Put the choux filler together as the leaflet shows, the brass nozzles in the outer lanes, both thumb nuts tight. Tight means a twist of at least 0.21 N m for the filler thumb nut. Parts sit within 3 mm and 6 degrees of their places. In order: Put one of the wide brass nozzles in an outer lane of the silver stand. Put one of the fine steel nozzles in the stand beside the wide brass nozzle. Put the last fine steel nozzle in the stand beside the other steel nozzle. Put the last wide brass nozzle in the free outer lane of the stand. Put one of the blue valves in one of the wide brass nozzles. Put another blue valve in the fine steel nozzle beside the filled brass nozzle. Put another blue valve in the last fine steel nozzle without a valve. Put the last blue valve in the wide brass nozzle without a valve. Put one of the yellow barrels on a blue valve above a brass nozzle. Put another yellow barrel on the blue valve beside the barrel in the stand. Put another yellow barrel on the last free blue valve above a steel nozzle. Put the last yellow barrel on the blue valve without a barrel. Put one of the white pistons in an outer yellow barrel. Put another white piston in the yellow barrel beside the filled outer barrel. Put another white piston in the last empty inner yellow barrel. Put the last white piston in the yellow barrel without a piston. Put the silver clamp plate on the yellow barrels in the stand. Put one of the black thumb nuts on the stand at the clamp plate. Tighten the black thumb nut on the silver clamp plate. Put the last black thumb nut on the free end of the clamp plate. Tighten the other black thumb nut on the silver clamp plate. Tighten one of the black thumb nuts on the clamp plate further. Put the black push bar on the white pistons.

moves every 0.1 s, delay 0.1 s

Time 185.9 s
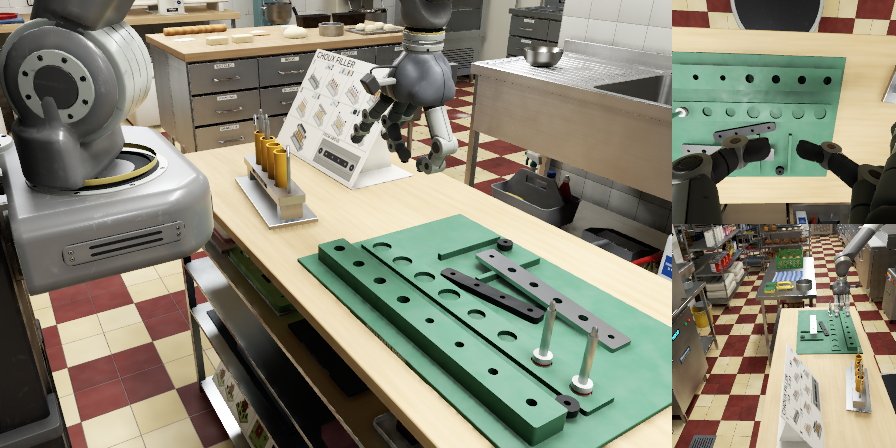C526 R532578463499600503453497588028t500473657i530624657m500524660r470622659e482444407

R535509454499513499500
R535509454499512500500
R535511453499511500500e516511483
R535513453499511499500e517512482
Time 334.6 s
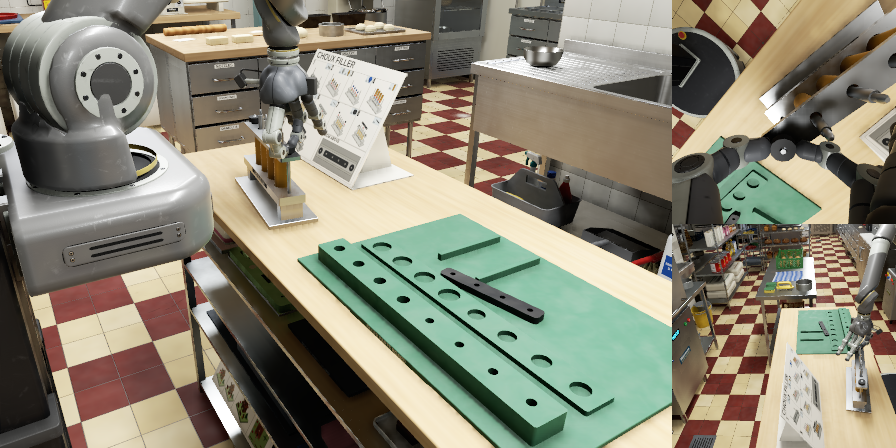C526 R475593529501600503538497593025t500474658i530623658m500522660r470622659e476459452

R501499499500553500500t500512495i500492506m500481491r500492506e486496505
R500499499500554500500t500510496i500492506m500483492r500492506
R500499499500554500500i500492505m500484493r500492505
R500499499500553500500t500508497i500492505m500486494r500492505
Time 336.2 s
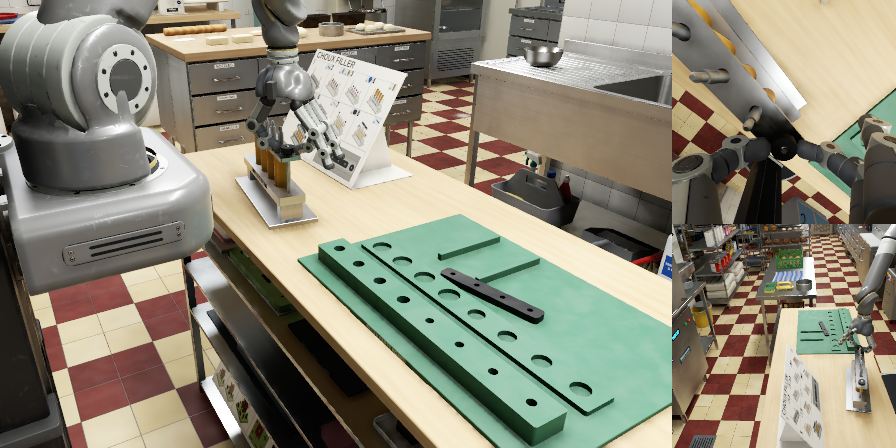C526 R475593528502600500597498477028t500473658i530599676m500524660r470598675e462456457

R500500501500445500500t500498500
R500500500500446500500
R500500500500448500500i500510494m500501500r500511494
R500500500500449500500i500512492r500516490
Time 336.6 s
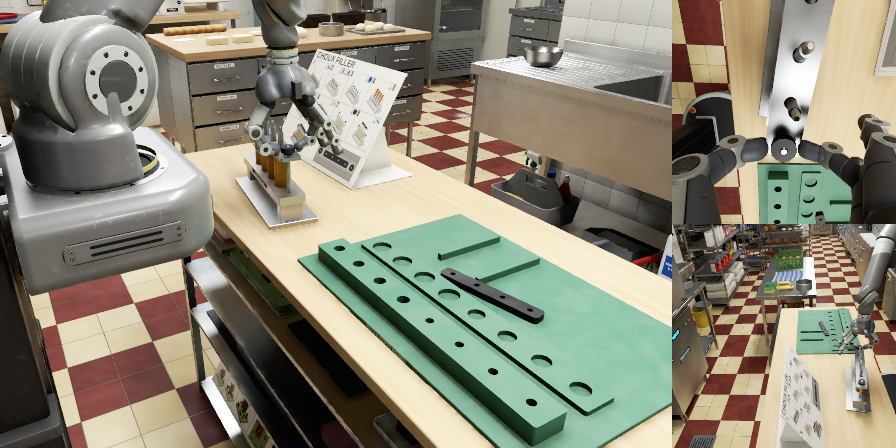C526 R475593528502600502581498558032t500470657i530599676m500526660r470598675e470457454

R500500500500448500500i500520487m500501500r500518489
R500500500500460500500i500517487r500516489
R500500500500482500500i500513490r500511491
Ri500507494r500506495
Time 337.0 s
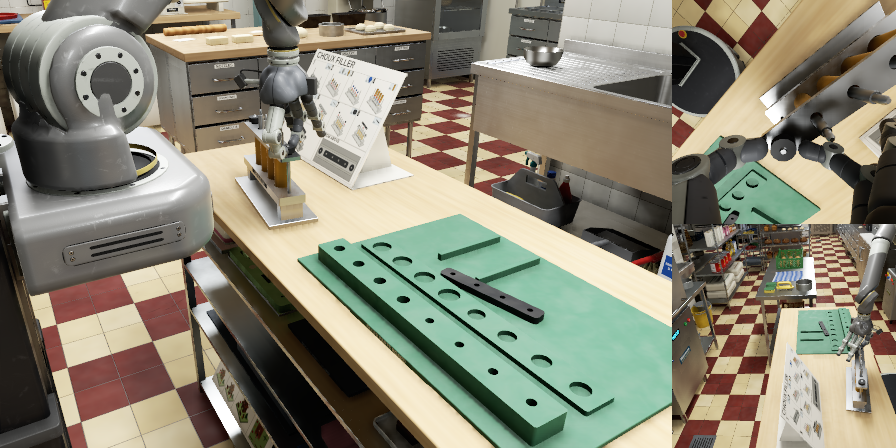C526 R475593528501600503528497596033t500470657i530619662m500527660r470620661e477459452

Ri500504497r500505496
Ri500502498
Rt500505501i500501499m500495500r500503497
R500500500500501500500
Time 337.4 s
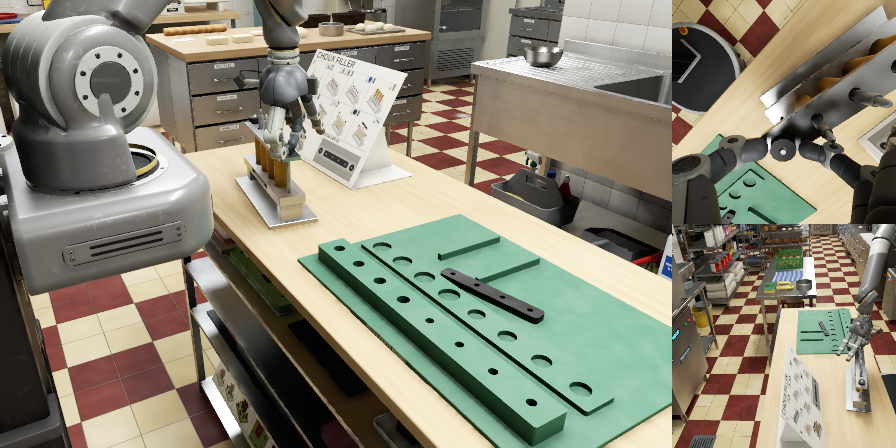C526 R475593529501600503528497596033t500470657i530624658m500527660r470623659e477459452

Rt500505500m500495500
R500500500500501500500t500501499m500496498r500502498
R500500500500513500500t500507496i500500499m500487493r500499500
R500500501500534500500t500512493i500496503m500479488r500496503e492498503
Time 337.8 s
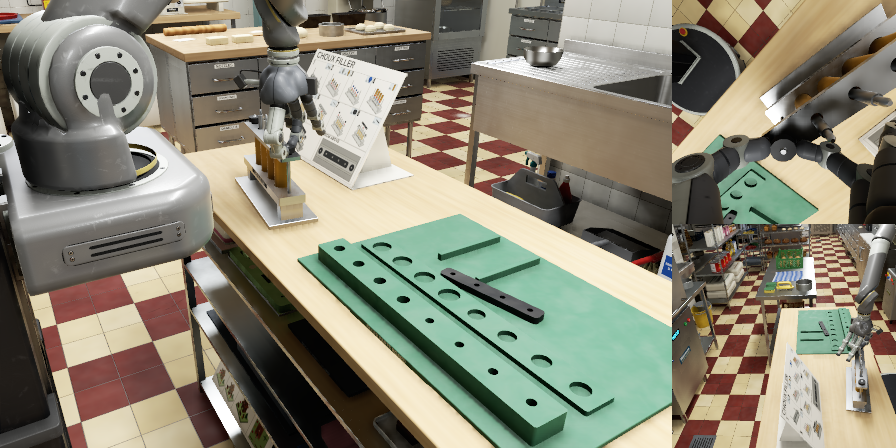C526 R475593528501600503532497595027t500473658i530621660m500523660r470621660e477459452

R500500500500548500500i500493505r500493505
R500499499500552500500t500512495i500494504m500481491r500494504
R500498499500553500500t500510496i500497502m500483492r500496503
R500499499500554500500i500499500m500484493
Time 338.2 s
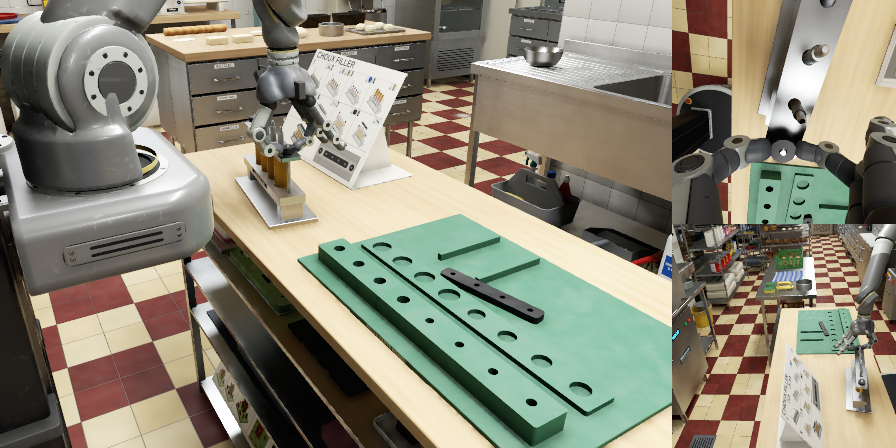C526 R475593528502600501587498549023t500475657i530608670m500521659r470608670e471458454

R500499499500554500500t500509496m500485493r500501499
R500499499500554500500t500508497m500486494
R500499499500550500500t500507497i500504497m500488495
R500499500500530499500
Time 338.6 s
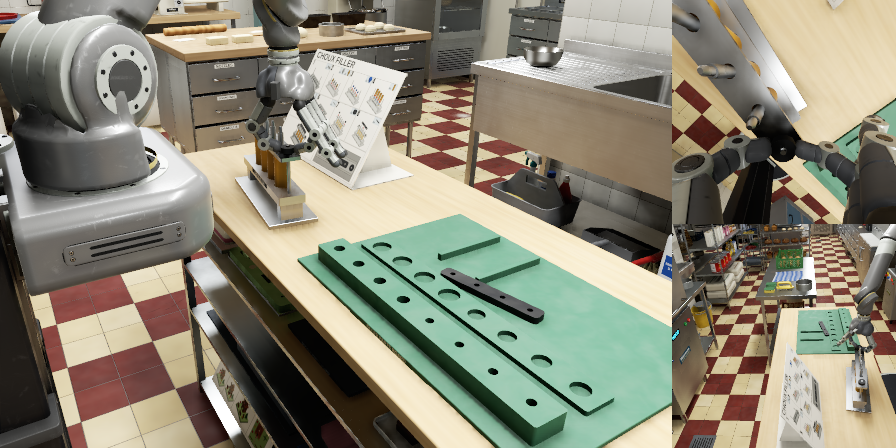C526 R475593528501600499595498468024t500475657i530603674m500522660r470604673e463457457

Rt500506497m500489495
R499499500500501500500
Rr500505497
Rt500504498i500505497m500492497r500504498
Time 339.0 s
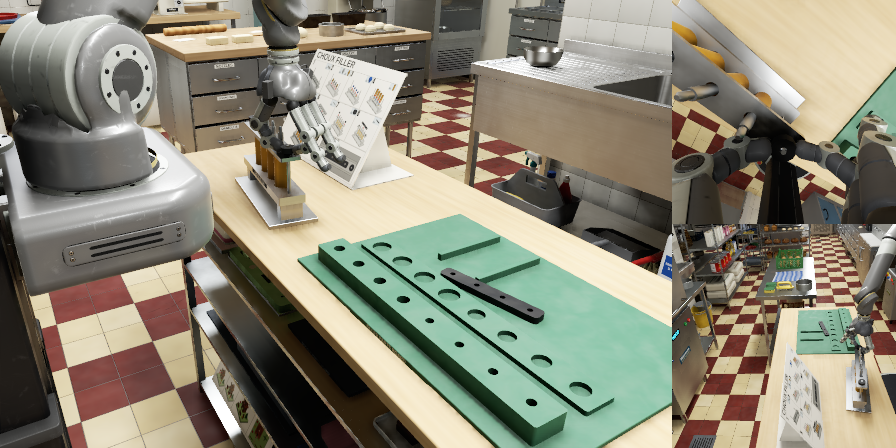C526 R475593528502600499587498452024t500475658i530602674m500522660r470603673e461456458

Rt500501499i500502499m500497499r500501499
R500499500500497500500t500499500i500501500m500501500r500498501
R500500500500477500500t500498500m500502500
R499500500500456500500t500497500m500503500r500496503e516501494
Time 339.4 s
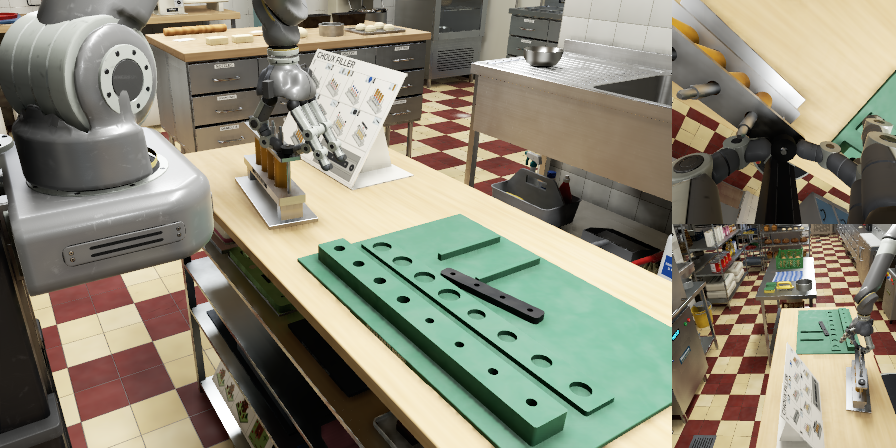C526 R475593528502600499591498458027t500474658i530603674m500524661r470604673e461456458

R500500499500447500500t500497500i500498501
R501500499500446500500i500503499m500502499r500503499
R500500500500446500500i500510494r500511493
R500500501500447500500i500516489r500515490
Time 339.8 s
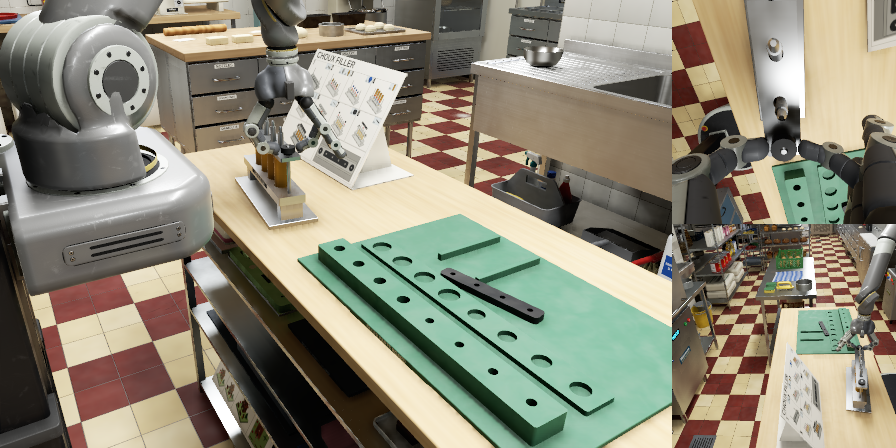C526 R475593528502600501593497538032t500471657i530604673m500526660r470604673e468457455

R500500500500449500500i500511492r500509494
R500500500500449501500i500507495r500511491
R500500500500459501500i500506495r500509492e518506494
R501500500500480500500i500507494
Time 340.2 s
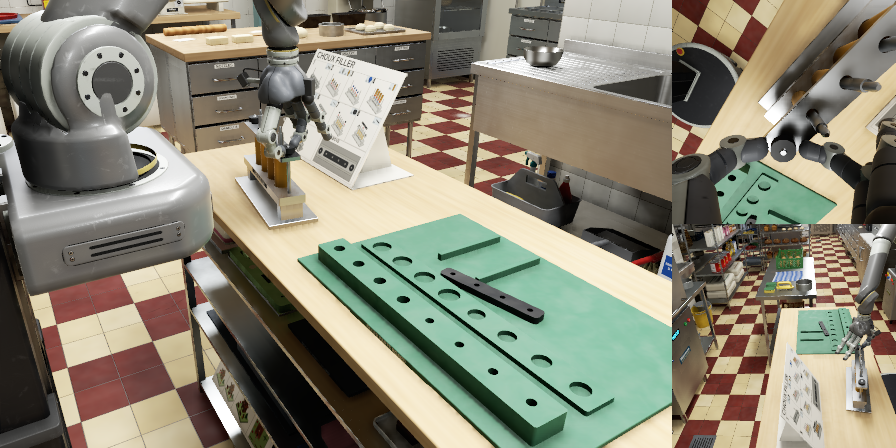C526 R475593529501600502538497592033t500470658i530617664m500527660r470617664e475459453

R500500500500495500500r500506495
hold
Ri500505496
Rt500505500m500495500
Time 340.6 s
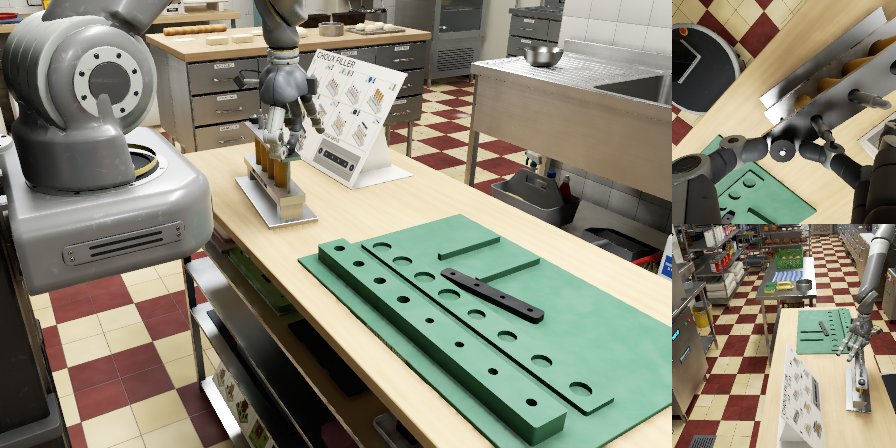C526 R475593529500600503528497596033t500470658i530620661m500527660r470625657e478460452

R500500499500501500500
Ri500502498
R500500500t500499500i500501499m500499500
R501500500500511500500t500504497i500497502m500491495r500498502
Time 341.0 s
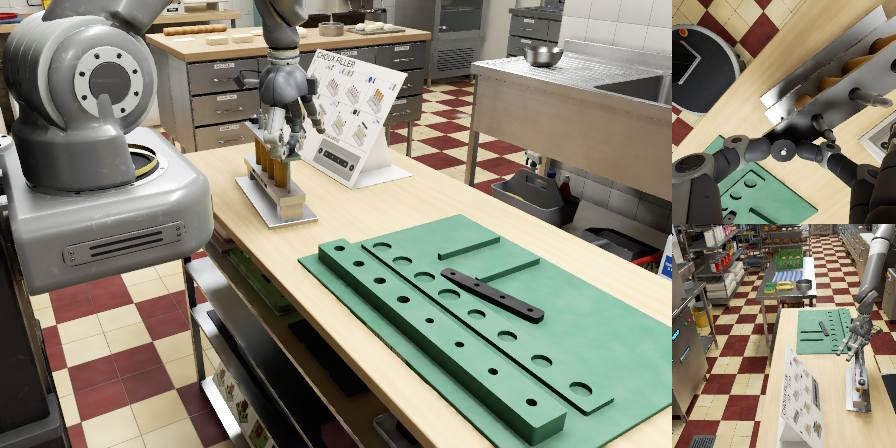C526 R475593528500600503529497596026t500474658i530624657m500523660r470625657e478460452

R501500500500532500500t500510495i500493506m500482491r500494505
R499500500500547500500t500513494i500493506m500480489r500491508
R499499500500551500500t500511495i500492506m500483491r500492507
R500499500500551500500t500512495i500492506m500483492r500492506
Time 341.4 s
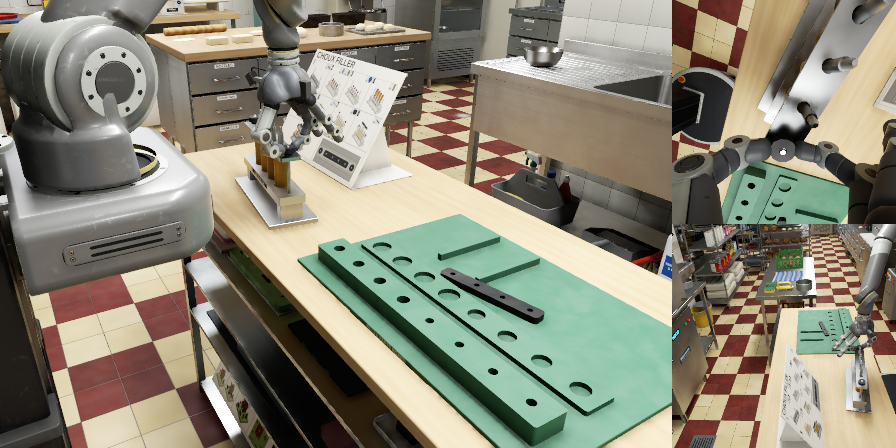C526 R475594528501600502573498568023t500475657i530618662m500521658r470618663e473458453

R500499500500552500500t500510496i500492506m500484493r500492506e484497506
R499499500500554499500t500509496i500492505m500486494r500494504
R500499499500554499500i500492505m500487494
R499499500500552500500t500507497i500492505m500488495r500499500
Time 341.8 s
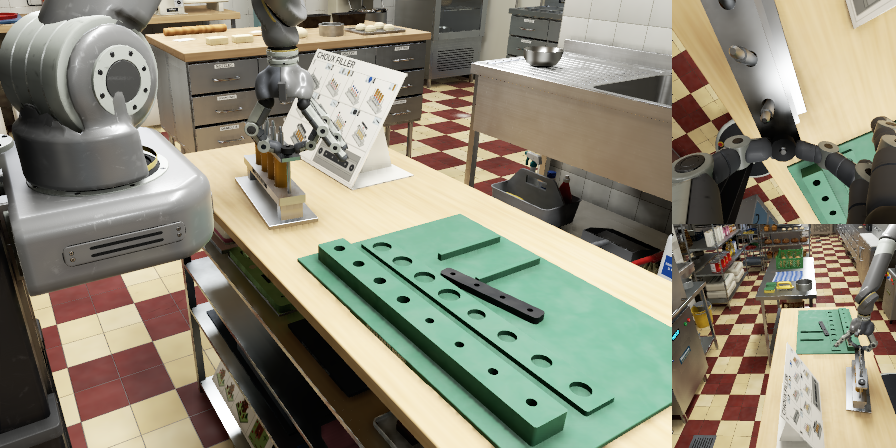C526 R475593528502600500600498492023t500475657i530608670m500521659r470608670e465457456

R500500500500535500500i500492505m500489495r500497502
R500500500500512500500m500490496r500495503
Rt500506498r500495503
Ri500499500r500498501
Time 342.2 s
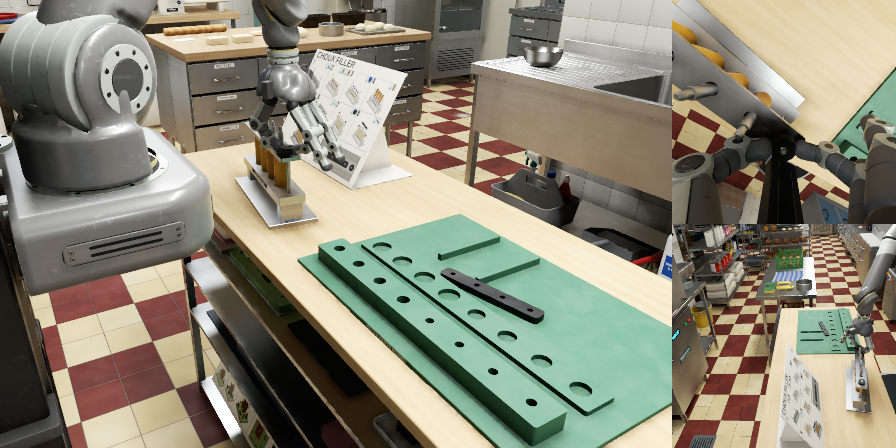C526 R475593528502600499588498452023t500475657i530600675m500521659r470605672e461456458

R500500500500500500500t500505498m500492497r500499501
Rt500502499m500496499r500501500
R500500500500499500500t500499500i500501500m500501500
R500500500500482500500t500498500m500502500e508501497
R499500500500459500500t500497500m500503500r500501499
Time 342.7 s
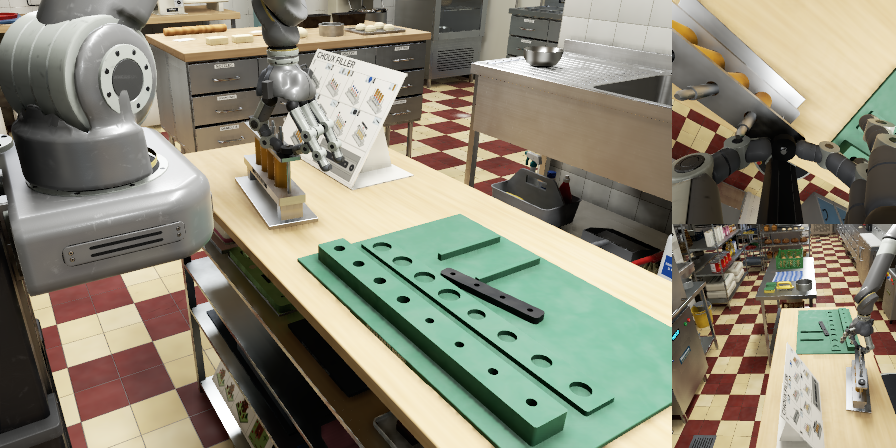C526 R475593528502600499588498452025t500474658i530600674m500522660r470605673e461456458

R500500500500448500500t500497500r500500499
R500500500500446500500t500497500
R500500500500446500500t500498500i500504498m500501500r500506496
R500500500500447500500t500499500i500513492r500510493e520504493
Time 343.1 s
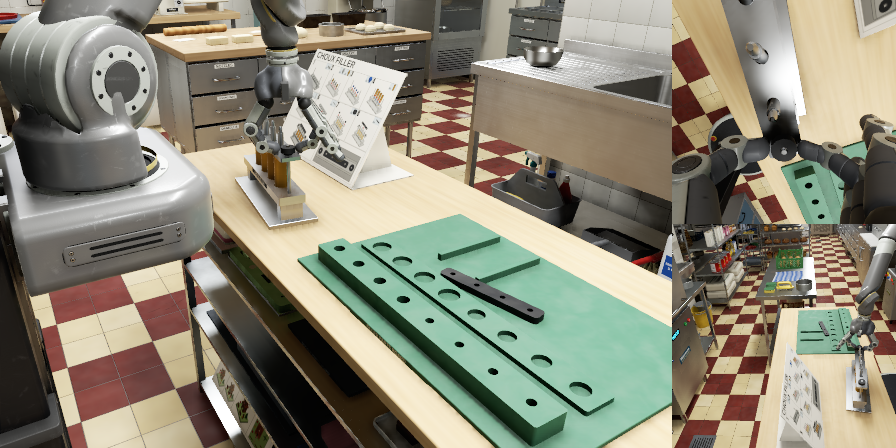C526 R475593528502600501597497523030t500472657i530600675m500525660r470600675e467457456

R500500500500448500500m500501500r500520486
R500500500500449500500i500510493m500501500r500515490
R500500500500455500500i500509493r500512491
R500500500499475500500i500509493r500513489
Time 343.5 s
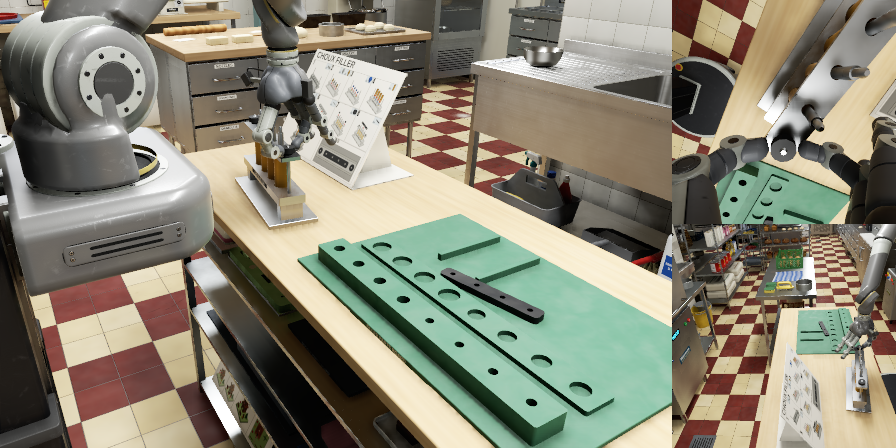C526 R475593529501600503549497587032t500471657i530612667m500526660r470612668e475459453

Ri500510492r500509492
R500500501500500500500i500507494r500507494
R500500500
hold
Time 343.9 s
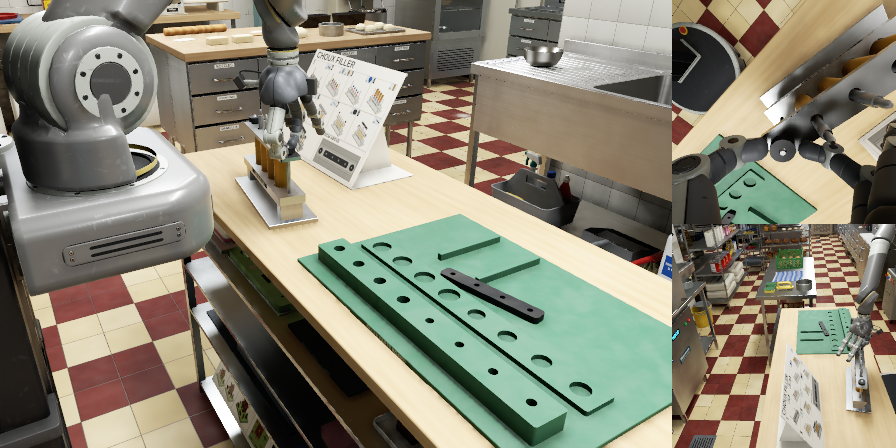C526 R475593529501600502528497596033t500470657i530623659m500527660r470623658e477460452

Rt500505501m500495500r500501499
Ri500502498
Rm500495500
Rt500501499m500497499r500499501
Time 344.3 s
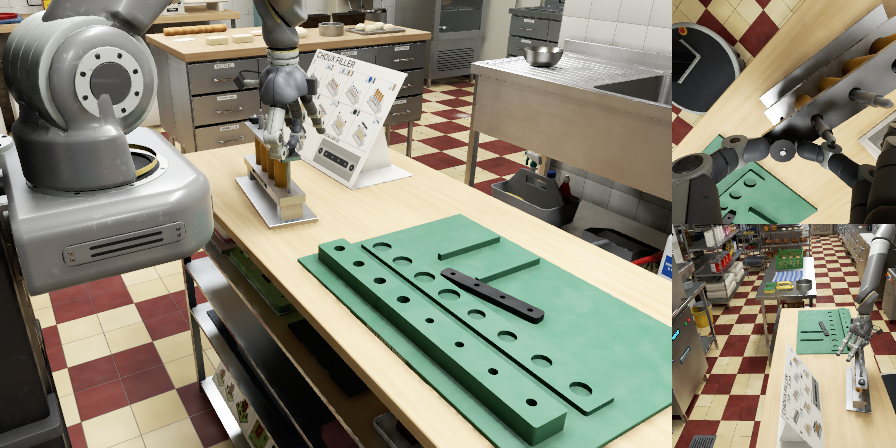C526 R475593529501600502529497596027t500473658i530623659m500523660r470624657e477460452

R501500500500507501500t500506496i500499501m500489494r500494505
R501500500500527501500t500511494i500495504m500482490r500493506
R501500499500545500500t500511494i500492507m500482490r500492506
R500499499500551500500t500512495i500491507m500482491r500492506
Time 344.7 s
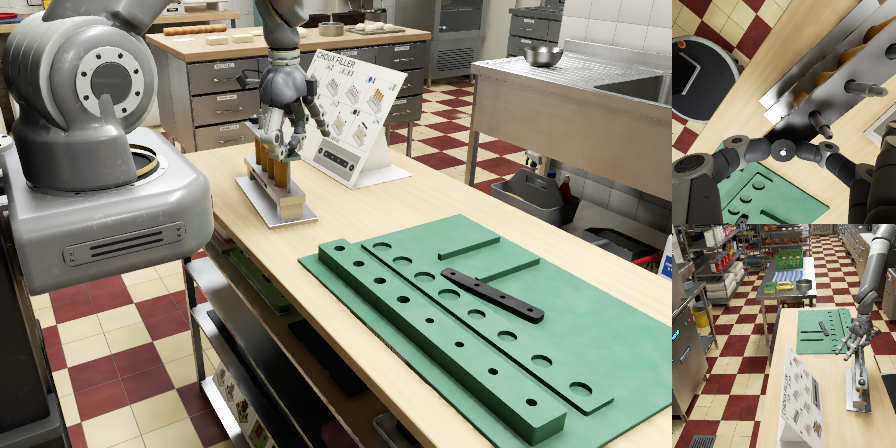C526 R475594529500600502546498589024t500474657i530621661m500521659r470620660e476459453

R500498499500551500500t500510496i500492506m500484493r500492506e485496505
R501499499500552500500i500492505m500485493r500492505
R500499499500554500500t500508497i500494504m500487494r500492505
R500499499500554500500t500507497i500494503m500488495r500492505
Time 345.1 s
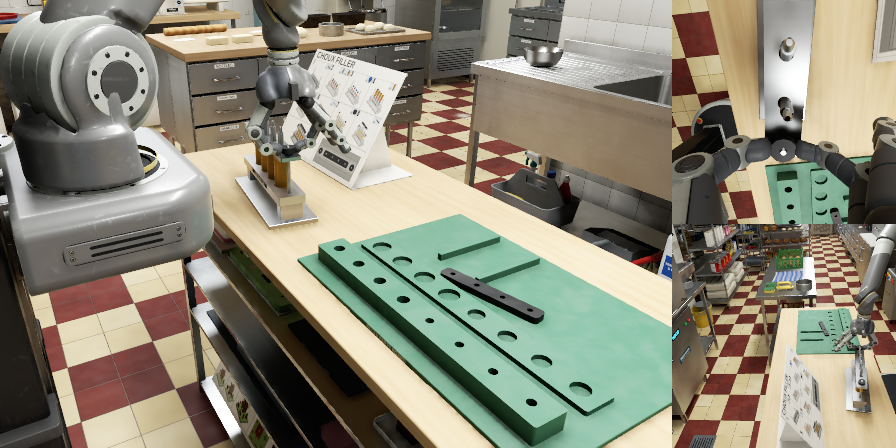C526 R475594528502600501596498528023t500475657i530610669m500521659r470611667e468457455

R500499499500553500500i500494504m500489495r500492505
R500499499500539499500t500506498m500490496r500492505
R500499499500517499500i500495503r500492504
Ri500499500m500491496
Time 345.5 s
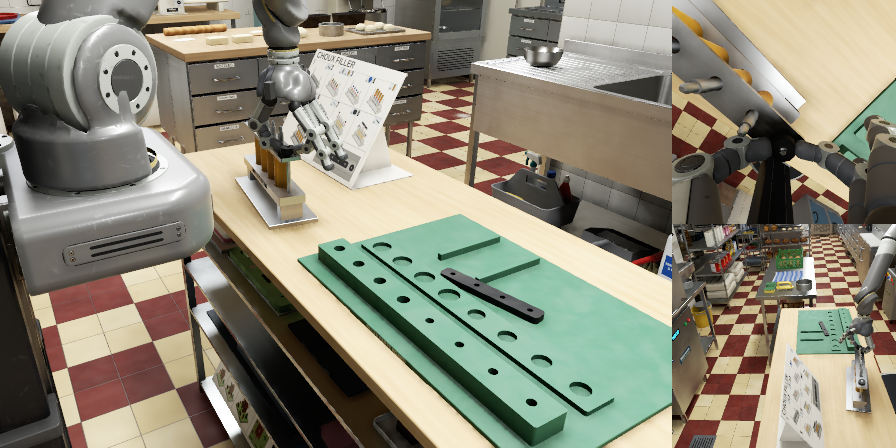C526 R475594528502600499589498455024t500475658i530604673m500521660r470602673e461456458

Rt500505498
Ri500499500m500492496r500497501
Rt500502499i500499501m500496498r500499500
Rt500499500i500499501m500499500r500501500
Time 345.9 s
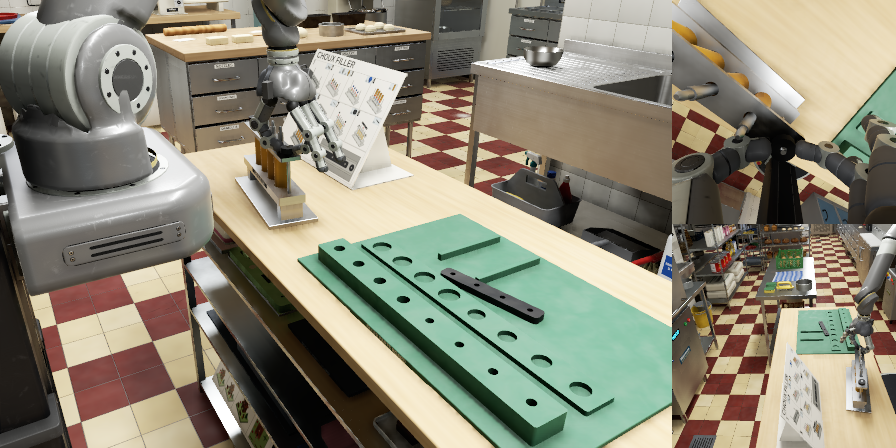C526 R475593528502600499588498452024t500475658i530601674m500522660r470595676e461456458

R500500499500486500500t500498500m500501500
R500500500500463500500t500497500m500503500e515501495
R500500500500449500500t500496500m500504500
R500500500500446500500
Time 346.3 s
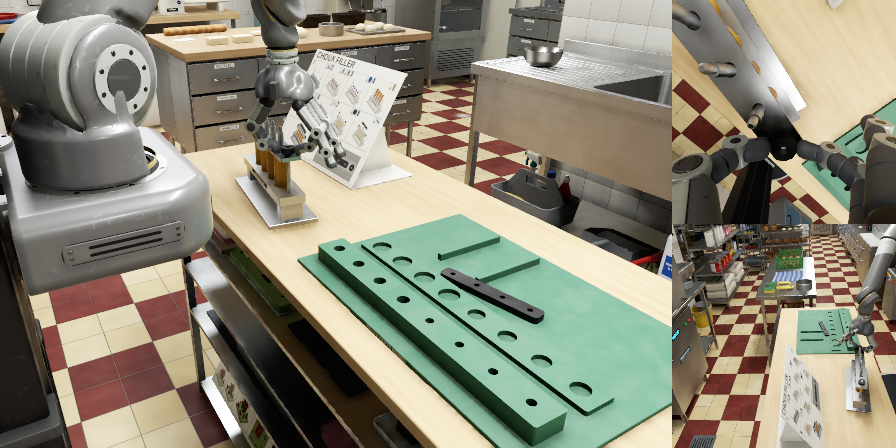C526 R475593528503600500599497488029t500472658i530601674m500524660r470597676e464456457

R499500501500446500500
R499500501500447500500t500500499i500512493m500501500r500514492
R500500500500448501500t500501500i500518488r500520488
R501500500500449501500i500516489r500520487
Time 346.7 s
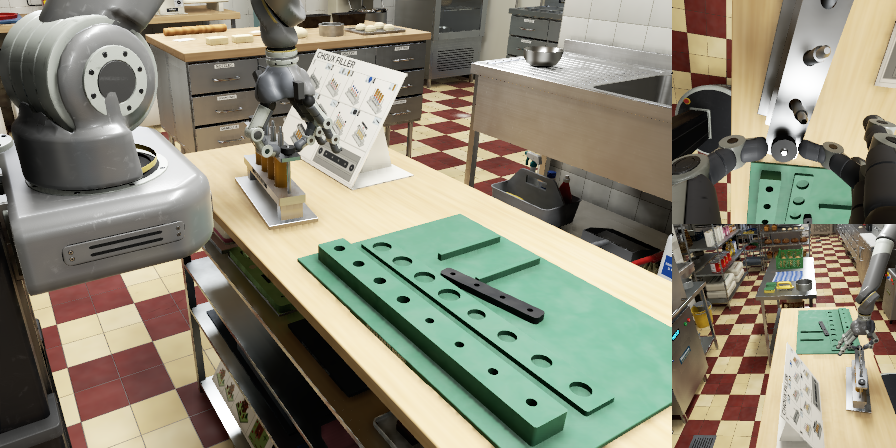C526 R475593528502600502575497566033t500470658i530607671m500526661r470603672e471457454

R501500500500453500500i500508494r500514490
R500500500500471500500i500505496r500509492e512505496
R500500500500490500500i500505496r500506495
Ri500505495
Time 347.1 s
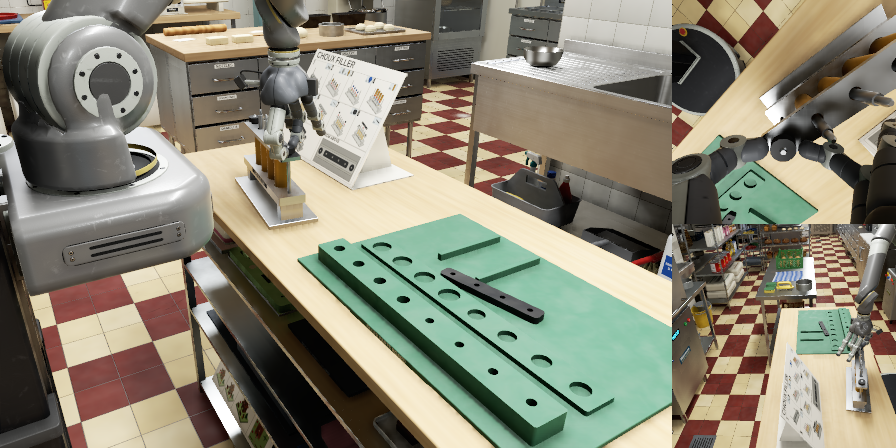C526 R475594529500600503528497596033t500471658i530619662m500527661r470621660e478460452

Ri500505495r500505496
Rt500504500m500495500r500503497
R500499500499501500500t500505500
Rm500495500r500501499
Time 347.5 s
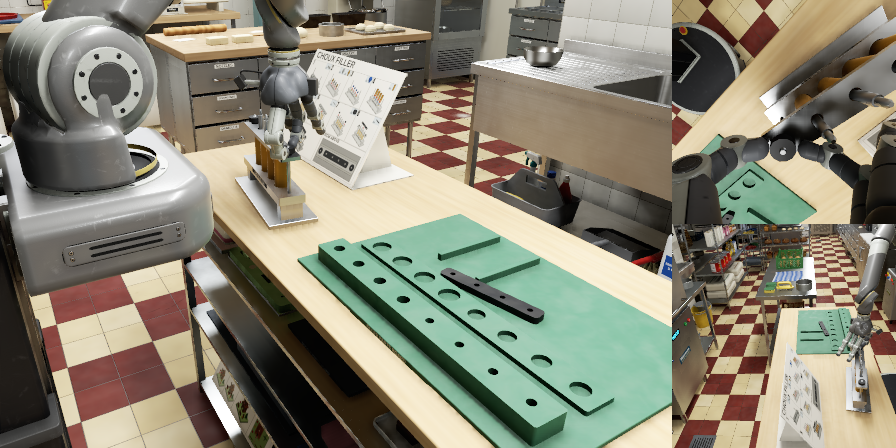C526 R475593529500600503528497596029t500472658i530620662m500525661r470623658e478460452

R500500500500501499500t500502499i500505496m500496498
R500500500500505499500t500507496i500502499m500488493r500499501
R500500500500523500500t500511494i500497502m500480489r500495504
R500499500500542500500i500492506m500482490r500492507
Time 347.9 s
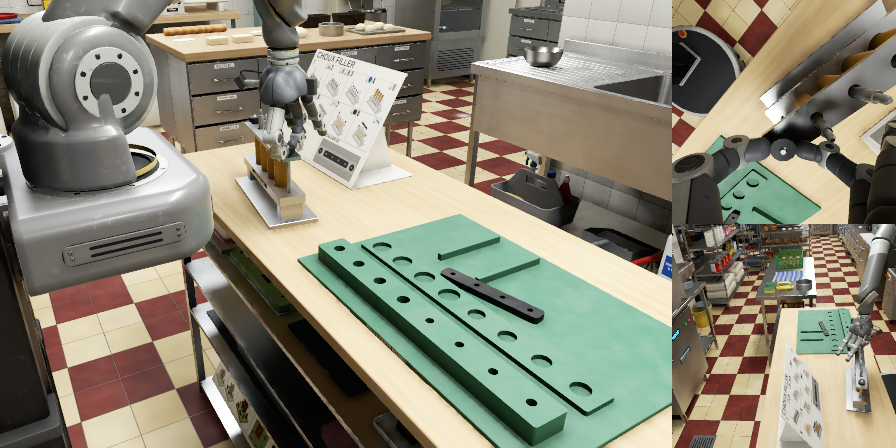C526 R475594528501600502536498593025t500474658i530621660m500522660r470621660e477460452

R500499500500550500500t500511495i500492506m500482492r500491507
R500499499501552500500i500492506m500484493r500492506
R500498499501552500500t500509496i500492505m500485493r500492505e485496504
R500499499500553500500i500492505m500486493
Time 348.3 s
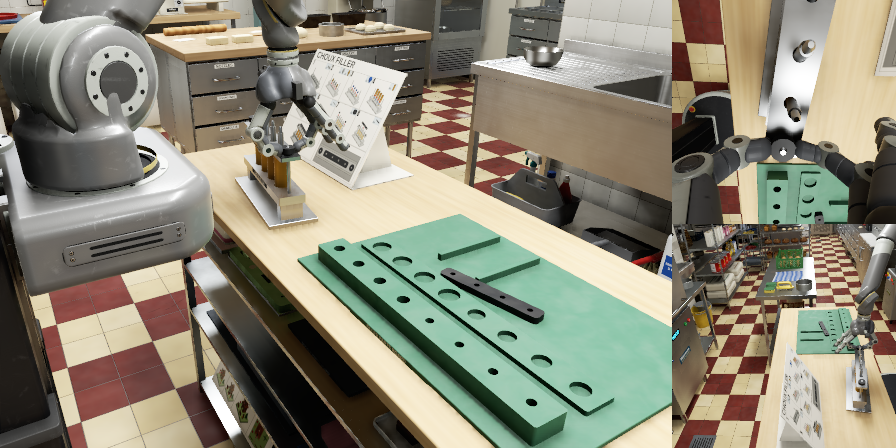C526 R475593528502600501591498541024t500475658i530611667m500521660r470612668e470458455

R500499499500554500500t500507497i500492505m500488495r500495503
R500499499500554499500i500492505m500489495r500493504
R500499499500543499500t500506497i500493504m500490495r500493504
R500499500500521500500i500496502m500491496
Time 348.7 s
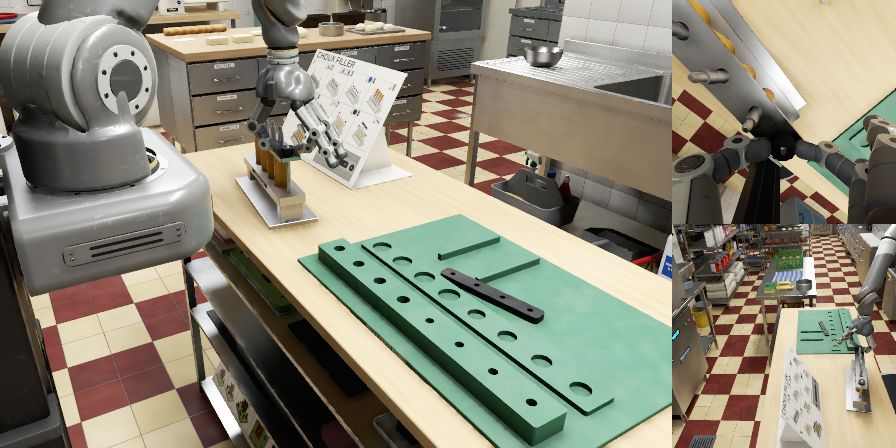C526 R475593528502600499592497461024t500475658i530602673m500522660r470604672e463457457

Rt500505498r500496502
Ri500498500
Ri500498501r500498501
Rt500503499i500499500m500495498
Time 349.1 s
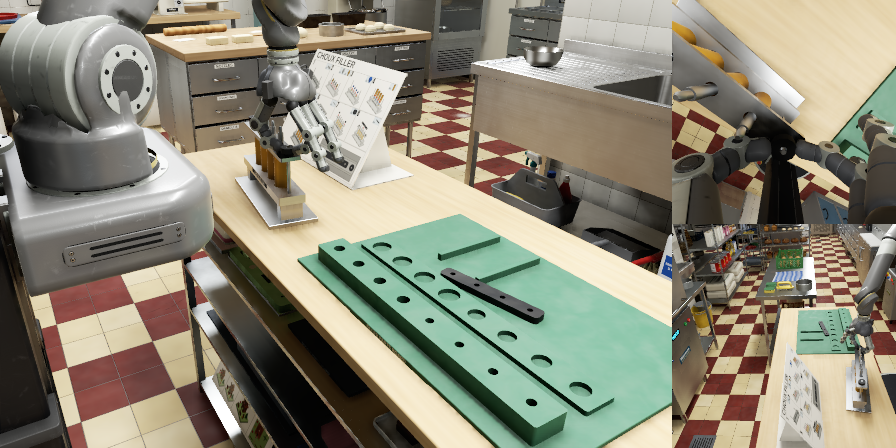C526 R475593528502600499588497452024t500474658i530598675m500522660r470599675e461457458

R500499500500500500500t500501500i500501500m500499500r500501500
R500499500500490500500t500499500m500501500r500501499
R500500500500468500500t500497500m500502500
R500500499500451500500t500496499m500503499e518501494
R500500499500446500500
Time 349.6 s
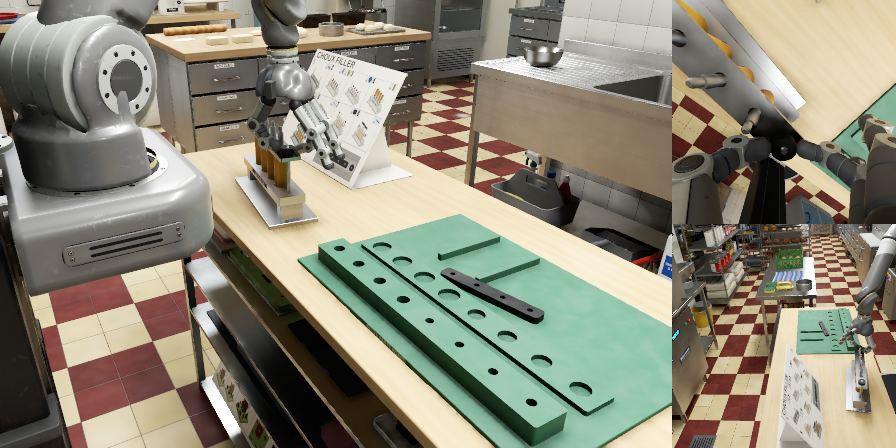C526 R475593528503600499596497473027t500473658i530599675m500524661r470599675e463457457

R500500500500446500500m500502500
R499500501500447500500i500511494m500502500r500511494
R500500501499448501500t500500501i500516490r500518489
R500501500499448501500t500500501i500515490r500518488
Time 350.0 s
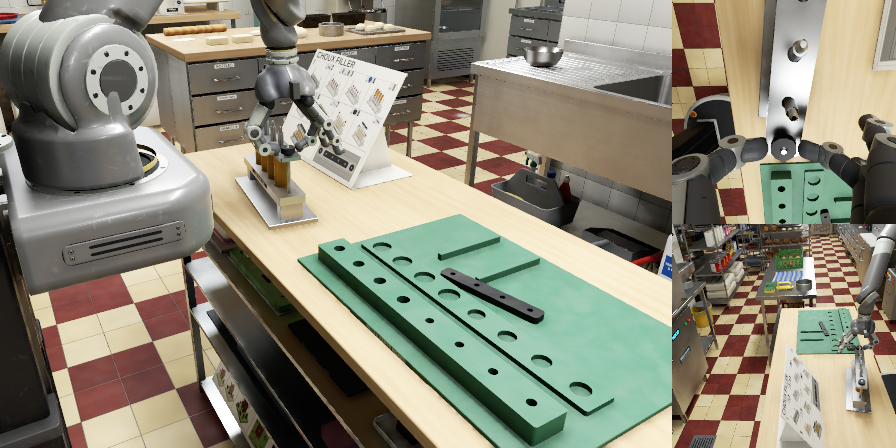C526 R475593528503600502584497554033t500470657i530601674m500526660r470601673e470457454

R501500500500450500500i500512491r500514489
R500500500500467500500t500501500i500512491r500509493
R499500500500488500500r500506495
R500500500i500506495
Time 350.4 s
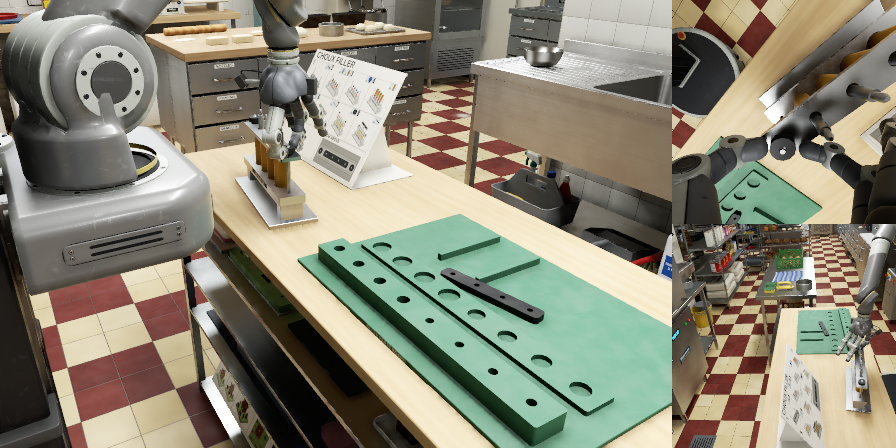C526 R475593528501600502530498595034t500470658i530619662m500527660r470621660e477459452

hold
Rt500502500m500497500r500502498
Rt500505500m500495500
R500500500500500501500m500495500
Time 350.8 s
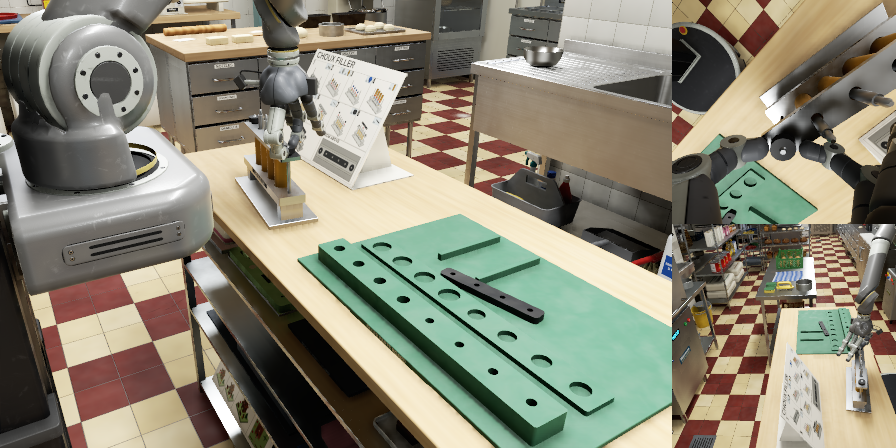C526 R475593528501600502529497596033t500471658i530624657m500527660r470621660e477459452

Rt500500499m500499499
R500500500500502500500t500504497i500497502m500492495r500502498
R500500500500519500500t500510495i500494505m500483491r500498502e496500501
R500500500500539500500t500514493i500493506m500478488r500494505
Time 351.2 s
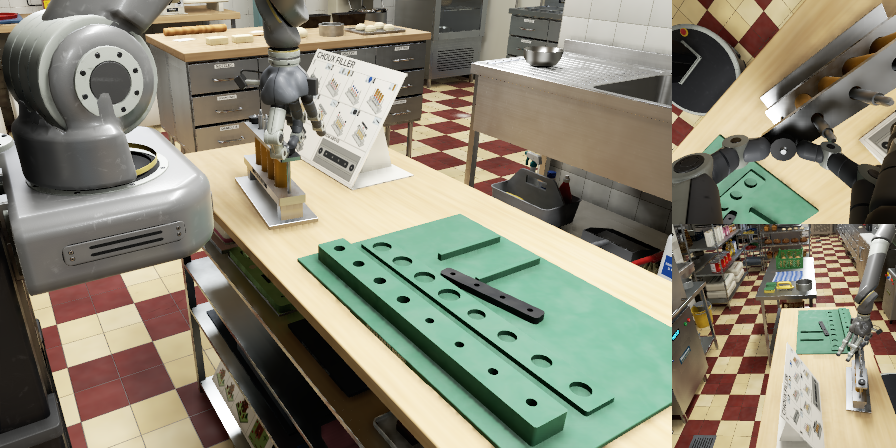C526 R475593528500600502530498595027t500473658i530624658m500523660r470621660e477459452

R500499500500549500500i500492506m500480490r500492506
R500499500500551500500t500513494i500492506m500480490r500492506
R500499500500552500500t500512495i500492506m500481492r500493505
R500499499500553499500t500511495i500492505m500483492r500493504
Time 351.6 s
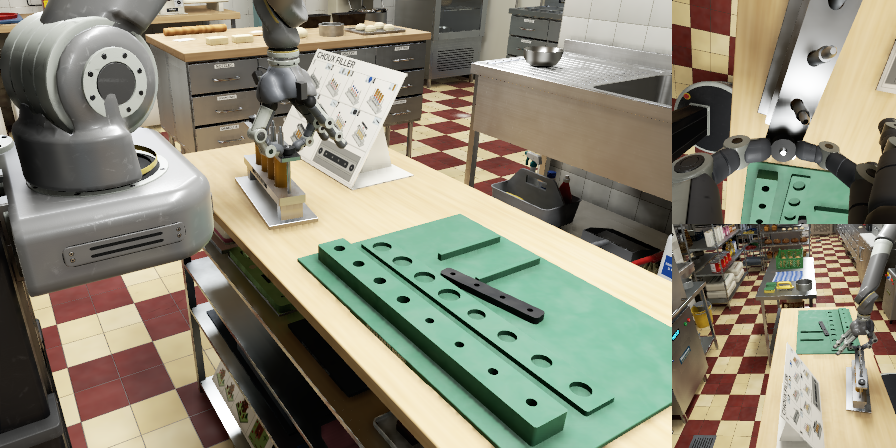C526 R475594528501600501584498554024t500475657i530614665m500521658r470613667e471458454

R500499499500554499500t500510496i500492505m500484493r500494504e484497506
R500499500500554500500t500509496i500492505m500486493r500495503
R500499500500547500500t500508496i500492505m500487494r500494503
R500499500500526500500t500508497i500492504m500488495r500496502
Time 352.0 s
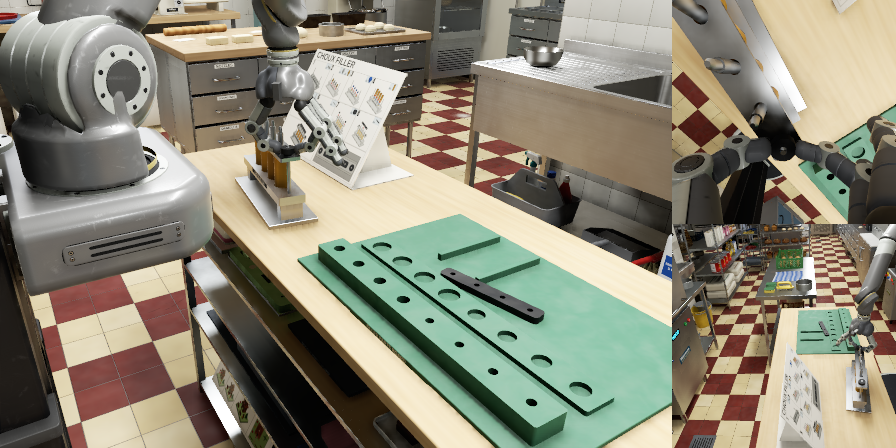C526 R475594528502600499596498474024t500475657i530605671m500522659r470606671e464457457

Rt500507497i500495502r500496502
Ri500497501m500488495r500496502
Ri500496501m500489495
Rt500505498i500498501m500492497r500498501
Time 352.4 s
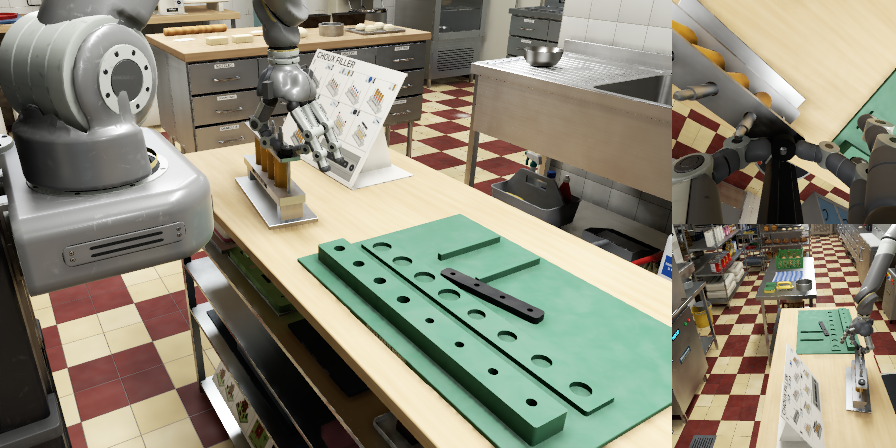C526 R475593528502600499588498452024t500474658i530598675m500522660r470601674e462457458

R500500500500501500500t500501499i500501500m500498499r500502499
R500500500500494500500t500499500m500501500
R500500500500472500500t500497500m500502500
R500500500500453500500t500496500m500503500
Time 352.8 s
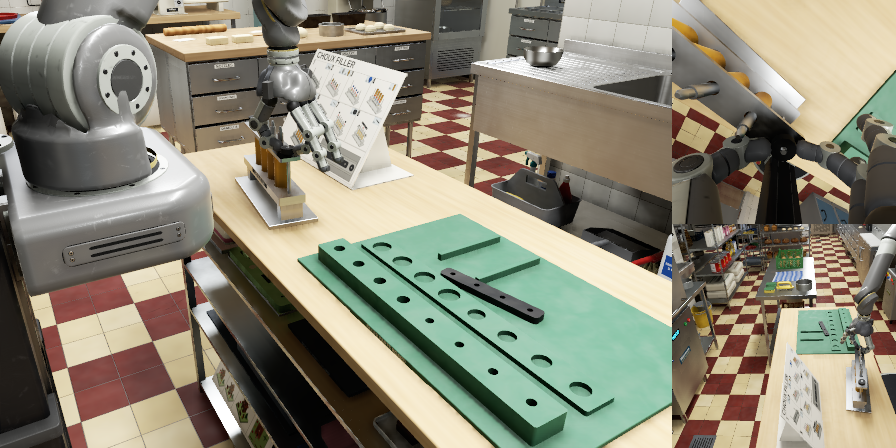C526 R475593528502600499590498456027t500474658i530597675m500523660r470600674e462457458

R500500499500447500500
R500500499500446500500t500498500i500508496r500507496
R500500500500447500500i500516491m500501500r500515490
R500500501500447500500i500516490m500501500r500516490e521505493
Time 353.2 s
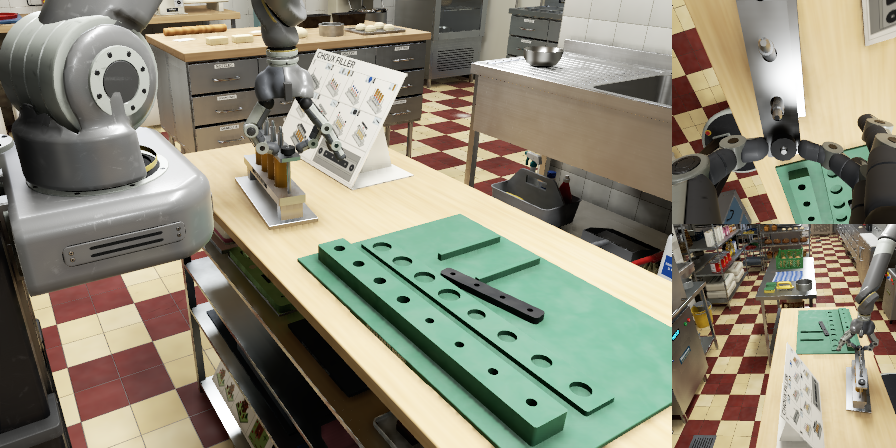C526 R475593528502600501595498532033t500470658i530599675m500526660r470602673e468457455

R500501500500448500500t500501500i500512491r500515489
R501501500500449500500i500509493r500510492
R500500500500463500500i500510492
R500500500500484500500i500508493r500503497
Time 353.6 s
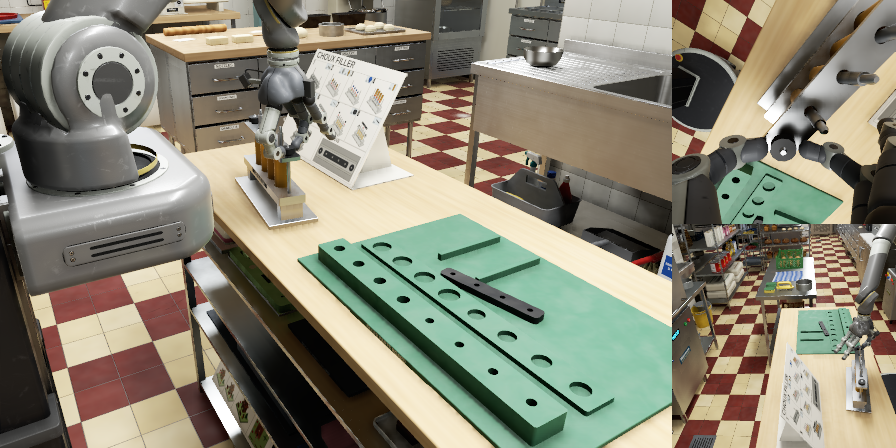C526 R475594528501600503541497591033t500471657i530616664m500527660r470619662e477459452

Rr500505496
Rr500503497
Rm500499500r500506494
R500499500t500505501m500495500
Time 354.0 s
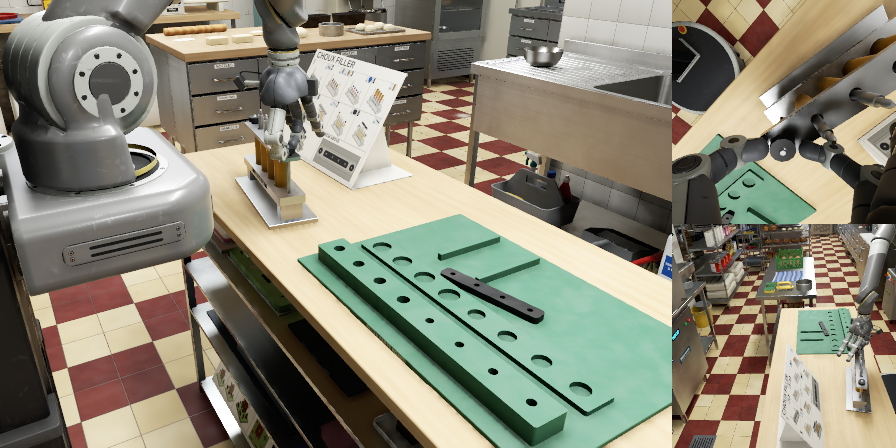C526 R475594529501600503528497596033t500471657i530624657m500527660r470620662e478460452

R500499500499501501500
Rm500495500
R500500500500501500500t500501499i500500501m500498499r500505495
R500500500500515500500t500505496i500496503m500490494r500502498
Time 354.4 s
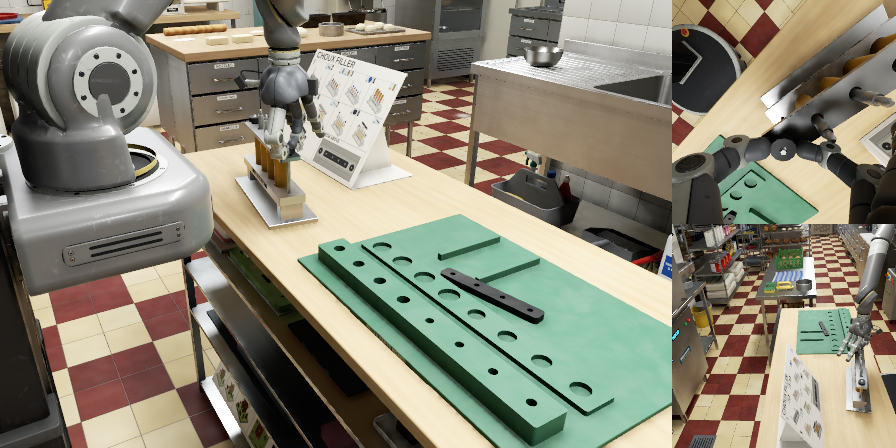C526 R475593528500600502529498596026t500474659i530624657m500523660r470619662e478460452

R500500500500536500500t500510494i500493506m500483490r500499501
R500500500500548500500i500493506m500483491r500495504
R500499500500551499500t500511495i500492506m500483492r500494504
R500498500500552499500t500510496i500492506m500485494r500494505e484496506
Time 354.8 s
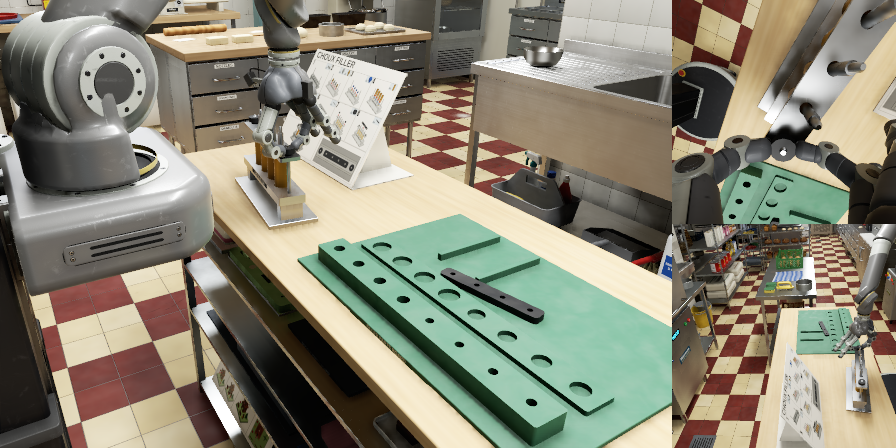C526 R475594528501600502569498572023t500475657i530619662m500521658r470616664e473459454

R500499500500553500500t500509496i500492506r500494504
R500499500500553500500i500492505m500487494r500492505
R500499500499553500500t500508497i500492505m500488495
R500499500500550500500t500507497i500492505m500490496r500495503
